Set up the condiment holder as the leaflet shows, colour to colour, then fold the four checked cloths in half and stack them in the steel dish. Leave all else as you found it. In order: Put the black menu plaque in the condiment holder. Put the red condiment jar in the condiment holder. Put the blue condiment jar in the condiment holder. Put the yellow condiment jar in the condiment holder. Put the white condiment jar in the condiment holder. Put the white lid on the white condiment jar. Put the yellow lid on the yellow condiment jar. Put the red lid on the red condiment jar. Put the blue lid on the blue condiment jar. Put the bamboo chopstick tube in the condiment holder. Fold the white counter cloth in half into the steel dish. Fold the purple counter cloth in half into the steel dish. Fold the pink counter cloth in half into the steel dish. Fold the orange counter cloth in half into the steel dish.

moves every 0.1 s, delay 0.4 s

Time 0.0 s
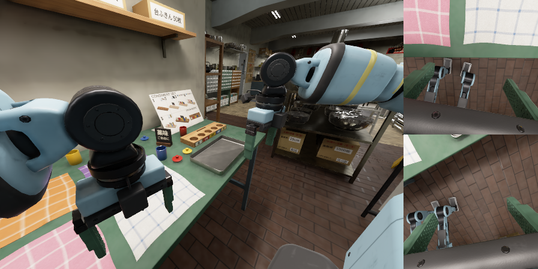C524 R543549341499600500577501564110e612509310 L471563295500600501578500563110e415520242 E461525

hold
E509501
E533504
E566507
E599511
E622513
E630514
E622513
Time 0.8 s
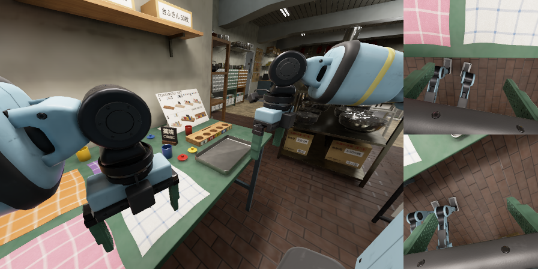C525 R551549338499600500581501558110e618509302 L475563296500600501582500557110e416519248 E465525

E599511
E564507
hold
hold
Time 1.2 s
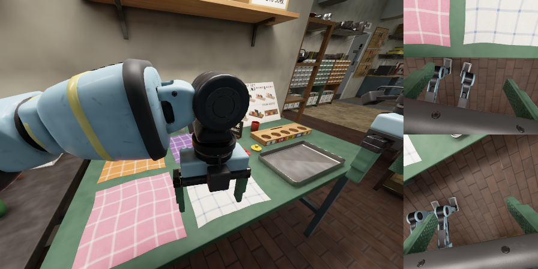C528 R591548307499600500598501519110e637508246 L505562301500600501598500518110e431519282 E490528

hold
hold
hold
hold
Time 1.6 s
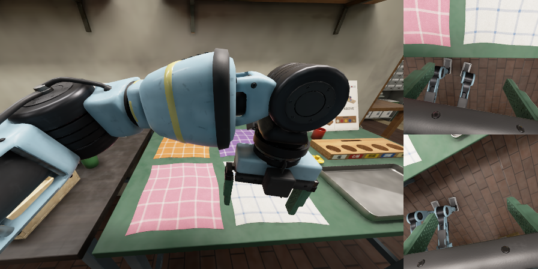C530 R612547271500600501599501484110e633507198 L529561295501600500599500483110e452518303 E510530

L490499500
L479498500
L466497501
L457496500
L453495500
L453495500e453498499
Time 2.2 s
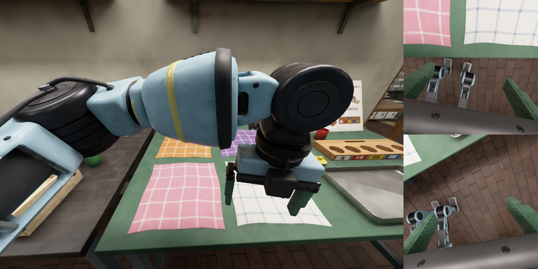C530 R612548270500600501599501483110e633507197 L528561295500600500598500482110e451518303 E510530

L453496501
L453495501
L453496500
L453495500
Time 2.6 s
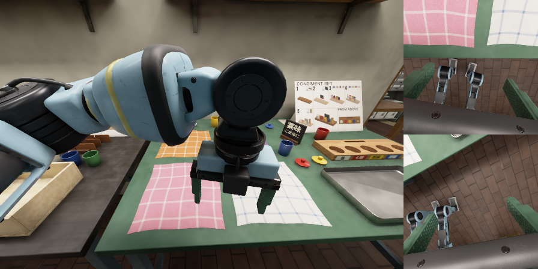C530 R612547270499600501599501483110e633507197 L511559295501600501598499482110e435519305 E510530

L453495500
L453495500499500501500
L453496501e456505480
L454496501
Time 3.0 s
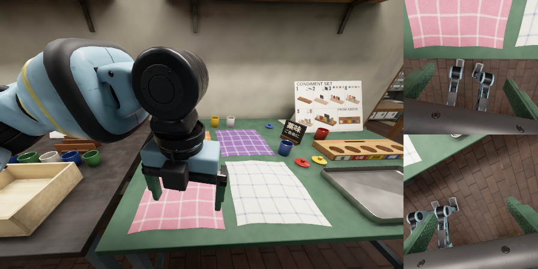C530 R612548270499600501599501483110e633507197 L490558296501600501598499482110e415519303 E510530

L454495500
L453495500
L453496501
L454496501
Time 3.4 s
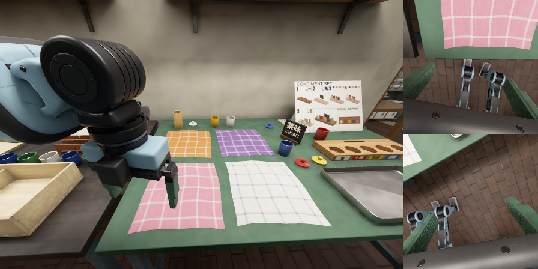C530 R612548270499600501599501483110e633507197 L472556296501600500598499482110e395522296 E510530

L454495500
L455495500
L463496500
L473498500
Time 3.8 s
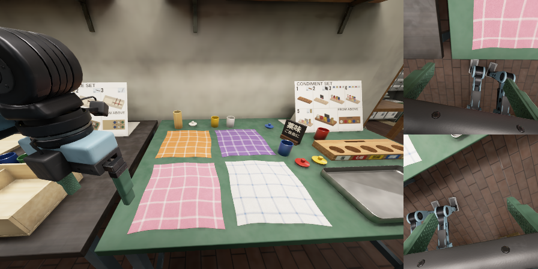C530 R612547270499600501599501483110e633507197 L449554296501600500598499482110e378527285 E510530

L486499501
hold
hold
hold
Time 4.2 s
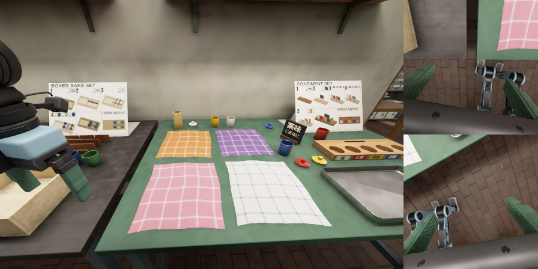C530 R612547270500600501599501483110e633507197 L431552296501600500598499482110e366532272 E510530

E499502
E489519
E473548
E455582
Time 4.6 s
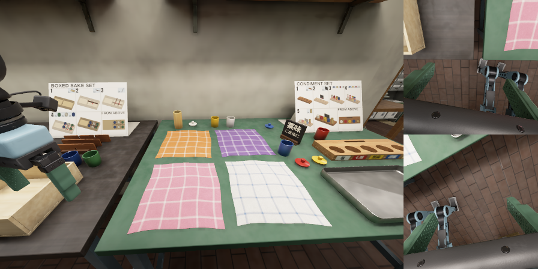C530 R612547270500600501599501483110e633507197 L427551296500600500598500482110e364533269 E510530

E442605
E439611
E446596
E464564
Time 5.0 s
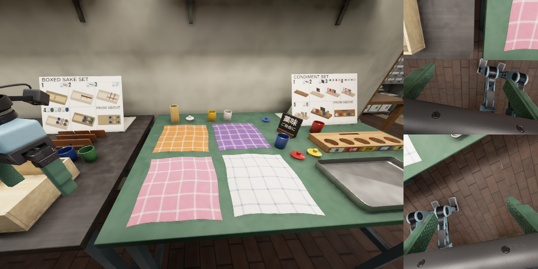C534 R610546275500600501599500487110e634506203 L425550294500600500599500486110e363531265 E508534

hold
hold
hold
hold
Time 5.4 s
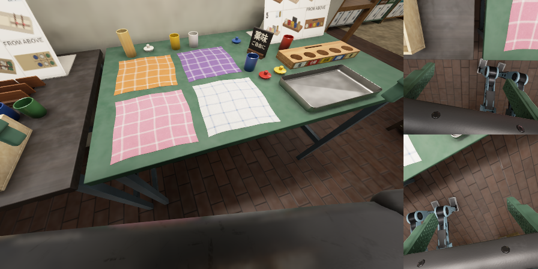C559 R596540307499600500599500511110e637499243 L412544280500600500599500511110e359525237 E494559

hold
hold
hold
R500496500e500496499 L500496500e500496499
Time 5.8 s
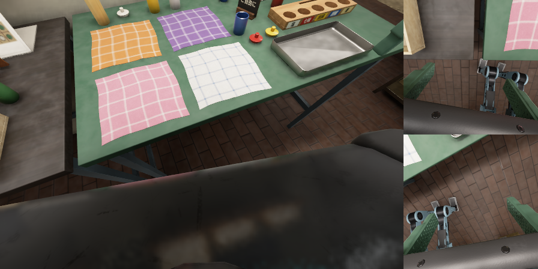C566 R592538315499600500598501518110e637498254 L410542276500600500599500517110e360523229 E490566

R500489499e499488498 L500489499e501490499
R500482499e498479496 L500482499e501483499
R500476499e497475496 L500476499e502479500
R500476500e497475497 L500476500e502479500
R500479500e498477497 L500479500e501480499
R500481500501500500500e499479498 L500482500e501481499
R500480500e499478498 L500481500e501480499
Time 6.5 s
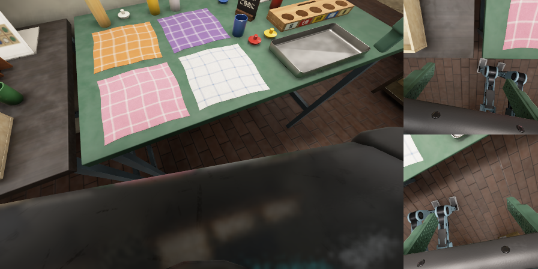C566 R592537316499600501598501518110e636497254 L409542277500600500599500517110e360523230 E490566

R500479500500500500500e498476498 L500479500e501478499
R500480501e498476499 L500479501e501478499
R500481501e498477499 L500481501e501479498
R500486501e499480500 L500485501e500482497
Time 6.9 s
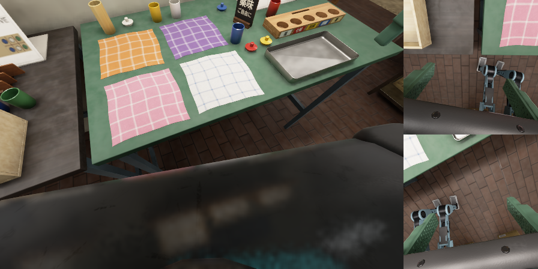C566 R591536318499600501598501518110e635494255 L409540279500600500599500517110e360521232 E490566

R500493500499500500500e500487501 Le500489498
R500499500
hold
hold
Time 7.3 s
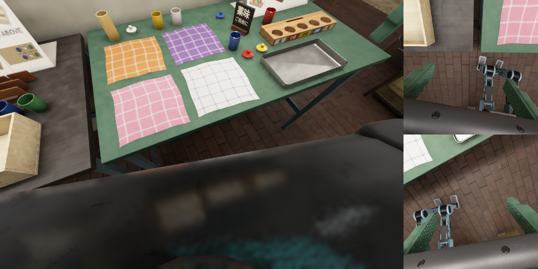C566 R591537320499600501598500518110e633493257 L409541282500600500599500517110e360522234 E490566

hold
hold
B501499500
B502497501
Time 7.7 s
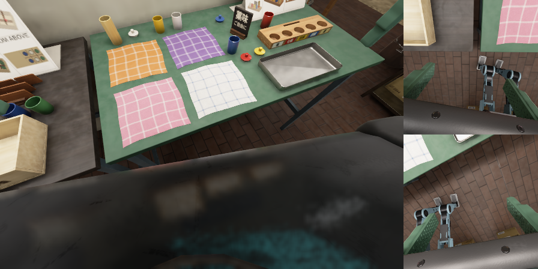C566 R591539322499600500598501518110e633495258 L408543283500600500599500517110e360524235 E490566

B505494502
B507491503
B510488504
B512485504
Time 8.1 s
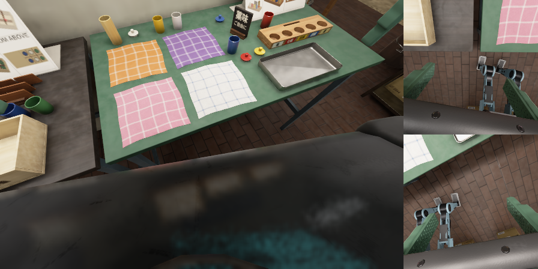C566 R591539322499600500598501518110e633495258 L408543283500600500599500517110e360524235 E490566

B514482505
B516479506
B518477507
B520475507
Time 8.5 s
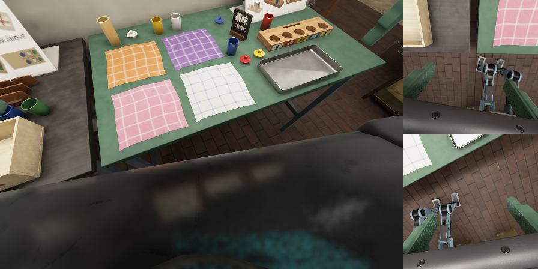C566 R591539322499600500598500518110e633495257 L408543283500600500599500517110e359524234 E490566

B522473508
B524471509
B526469510
B527467510
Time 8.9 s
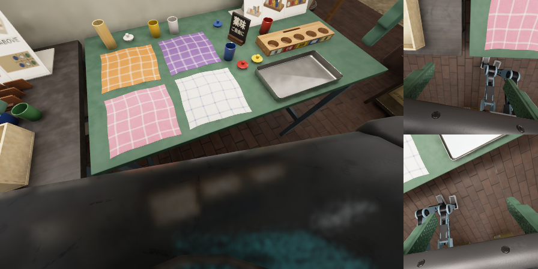C566 R591539322499600500598501518110e632495257 L408543283500600500599500517110e359524234 E490566

B528465510
B529464511
B530463511
B530462511
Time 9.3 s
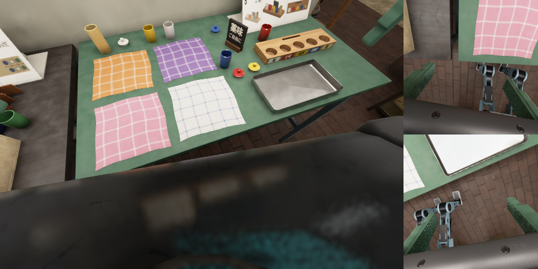C566 R591539322499600500598501518110e632495256 L408543283500600500599500517110e358524234 E490566

B531461511
B532461512
B532461512
B532460512
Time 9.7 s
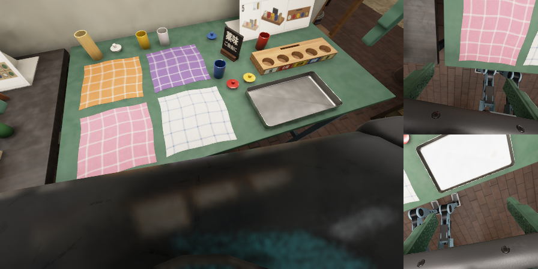C566 R591539322499600500598501518110e632495256 L408543283500600500599500517110e358524233 E490566

B532460512
B532461512
B531462512
B530462511
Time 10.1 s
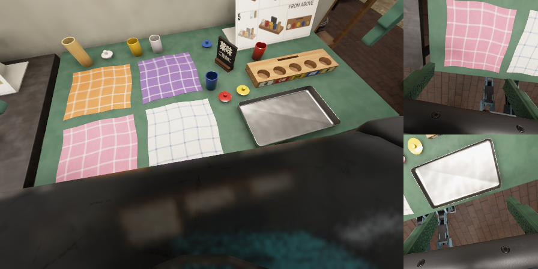C566 R591539322499600500598501518110e632495256 L408543283500600500599500517110e358524233 E490566

B530463511
B529464510
B528466510
B526468510
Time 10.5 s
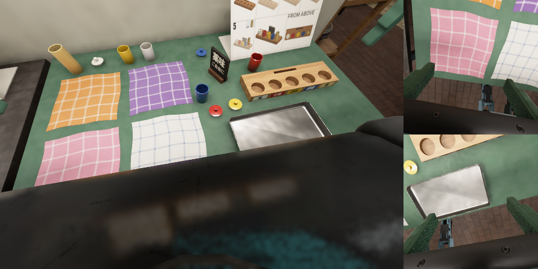C566 R591539322499600500598501518110e632495256 L408543283500600500599500517110e358524233 E490566

B524470510
B523471509
B522473508
B520476507
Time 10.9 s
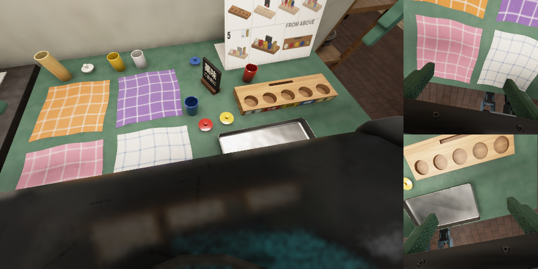C566 R590539322499600500598501518110e632495256 L408543283500600500599500517110e358524233 E490566

B517478506
B515481505
B513483505
B511486505
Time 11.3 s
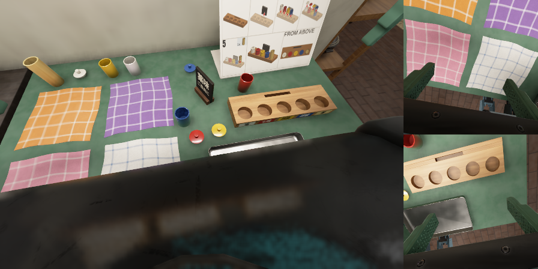C566 R590539322499600500598501518110e632495257 L408543283500600500599500517110e359524234 E490566

B509489504
B507492502
B505494501
hold
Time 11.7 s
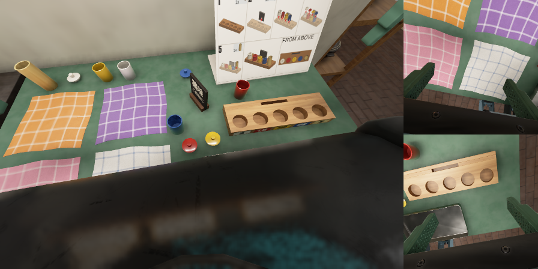C566 R590539322499600500598501518110e632495257 L408543283500600500599500517110e359524234 E490566

hold
hold
hold
hold
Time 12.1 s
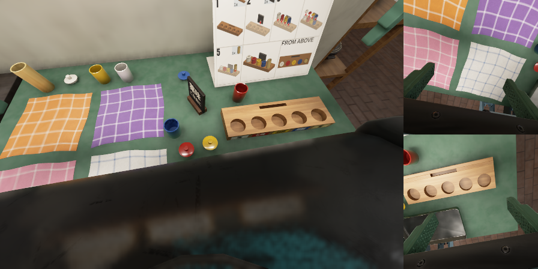C566 R591539322499600500598501518110e633495258 L408543283500600500599500517110e360524234 E490566

hold
E499495
E497475
E494450
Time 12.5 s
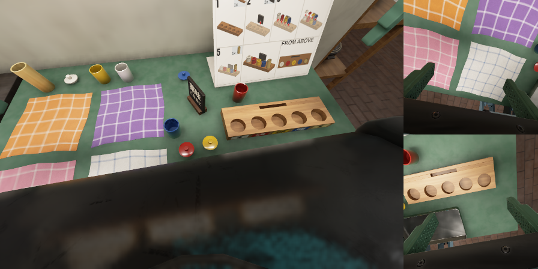C566 R591539322499600500598501518110e633495258 L408543283500600500599500517110e360524235 E490566

E493432
E493435
hold
hold
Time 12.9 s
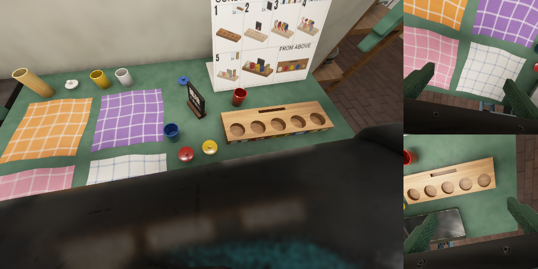C563 R590539322499600500598501518110e633495258 L408543282500600500598500518110e360524233 E490563

hold
hold
hold
hold
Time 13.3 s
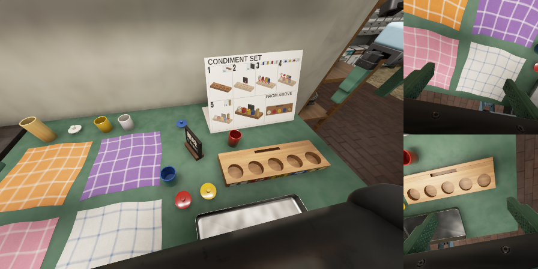C549 R588542320499600500598501521110e632498258 L407546275500600500598500520110e360527225 E488549

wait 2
R501500500
R503501499500502501500
R505503499500503502500
R506504498500504503500
R508506497500505504500
R509508497499506504500
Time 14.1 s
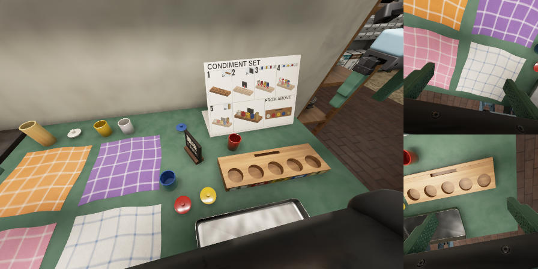C548 R588543320499600500598501521110e632499258 L407547275500600500598500520110e360528225 E488548

R509510497499507505500
R508512497499508506500
R507514496498508507500
R505516497498508508500
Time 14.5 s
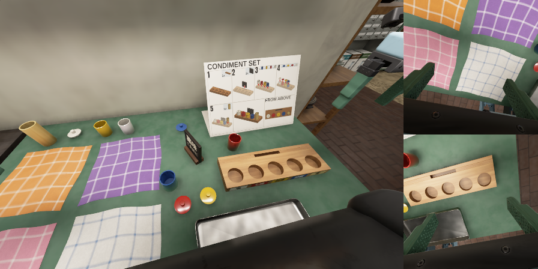C548 R591544319495600500599505515110e636503256 L407547275500600500598500520110e360528225 E488548

R502519498498507508500
R497520499497507508500
R492521500496506509500
R486522501496505509500
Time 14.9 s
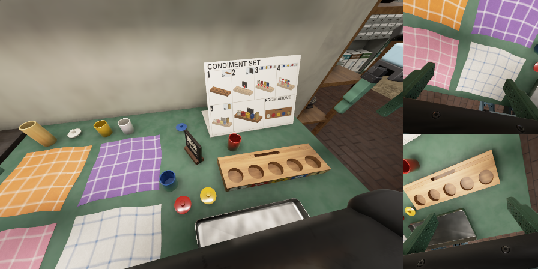C548 R594549318486599499599514504110e641514254 L407547275500600500598500520110e360528225 E488548

R480522502496503509500e498541514
R475520504496501508500e493541521
R469518506495500508500e489541525
R463516508496498507500e483538531
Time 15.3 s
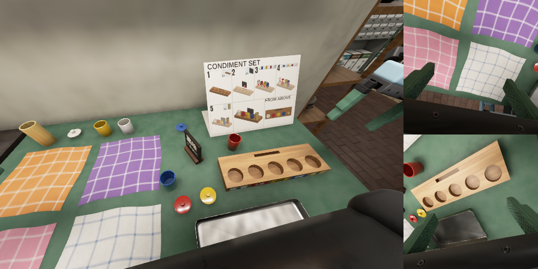C548 R593558317473596497596527493110e644531256 L407547275500600500598500520110e360528225 E488548

R458515510497496506500e478534535
R454513512498493505500e474529537
R451511514498491504500e469524540
R447510514499489503500e465518541
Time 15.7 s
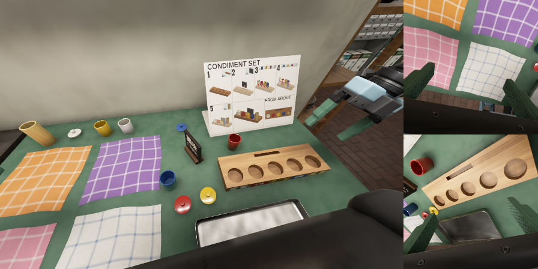C548 R583567319461592492592538488110e642549264 L407547275500600500598500520110e360528225 E488548

R444508513501488502500e461511541
R443505510502487500500e460504539
R443502507503487498500e457498538
R444500504504487496500e456493535
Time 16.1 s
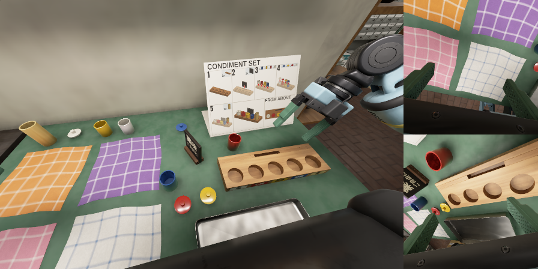C548 R566572323456588485590544494110e630562281 L407547275500600500598500520110e360528225 E488548

R446499502505487495500e456488532
R449498499506487493500e457484528
R453497497508488493500e458481524
R458496497509489492500e461479519
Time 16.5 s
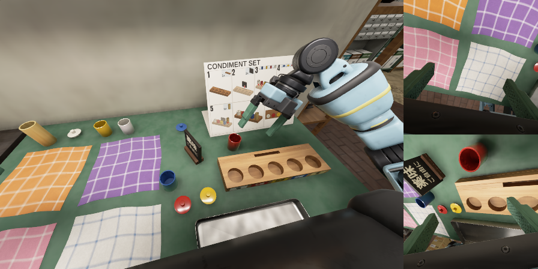C548 R539575329459588477589544513110e613564298 L407547275500600500598500520110e360528225 E488548

R463497496508490492500e462478516
R467496496508491492500e466478512
R471497496508493492500e468479509
R475496496508493493500e472480506
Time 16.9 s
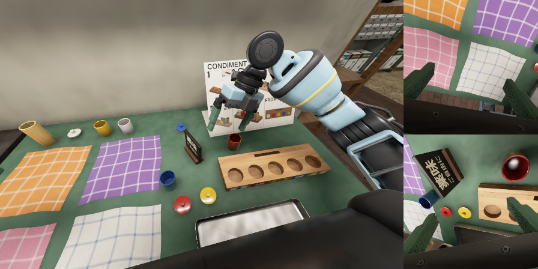C548 R517574329473594478588533534110e594557311 L407546275500600500598500520110e360527225 E488548

R479497497508494494500e476483504
R484498498507495494500e479484503
R487499498506496495500e482486502
R490498498505497497500e487489501
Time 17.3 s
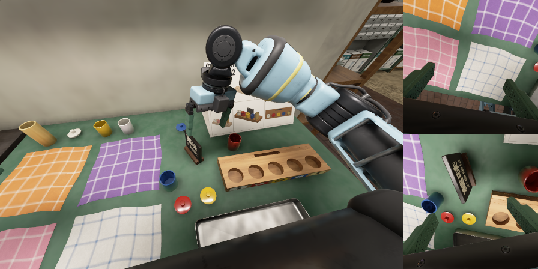C548 R504573328486598486586519547110e578548316 L407546275500600500598500520110e360527225 E488548

R494498499503498498500e492493500
R497500500
hold
R500500500500500500500
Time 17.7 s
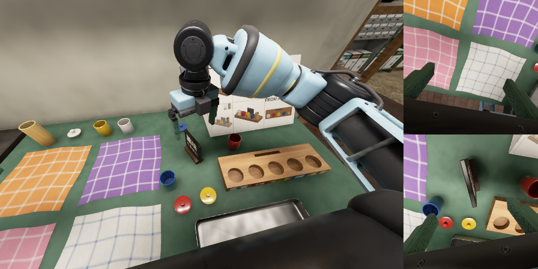C548 R495572326498600497583503556110e568541318 L407546275500600500598500520110e360527225 E488548

hold
hold
R499505502500500500486e501498500
R499510505500500500460e502497500
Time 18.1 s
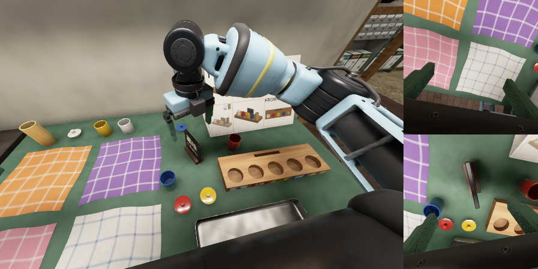C548 R493572326500600500582500557110e566539318 L407547275500600500598500520110e360528225 E488548

R499515508500501500460e502497500
R498519510500501500460e501497500
R499522509500501500468e501502500
R499522507501500500477
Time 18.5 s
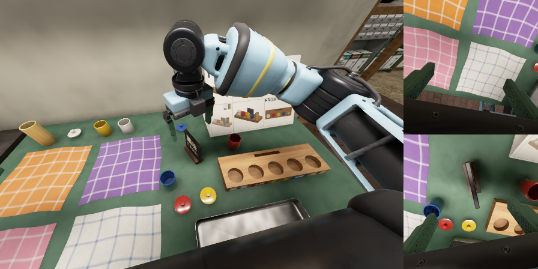C548 R493572327500600500582500557109e566539318 L407547275500600500598500520110e360528225 E488548

R499522505
R499524502500500500495
R500523501
R500523500500500500497
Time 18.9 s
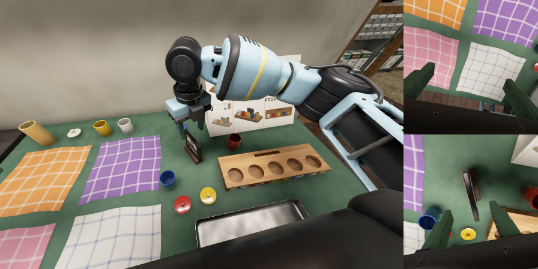C548 R493580330500600500583500556051e567538318 L407546275500600500598500520110e360527225 E488548

R500519500
R500514499
R500506500
hold
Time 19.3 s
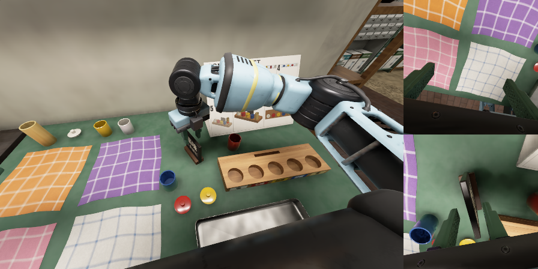C548 R492590332500600500583500557038e567544318 L407547275500600500598500520110e360528225 E488548

R500500500
hold
R500500500500500500495
hold
